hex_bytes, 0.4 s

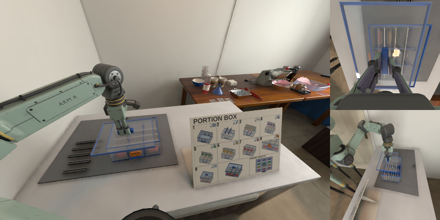R -180 368 343, 0 100 0, -17 0 99, 16. Base. Camera 542, 0 60 80, 100 0 0

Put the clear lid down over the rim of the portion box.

69E986885800800800FFF800800800
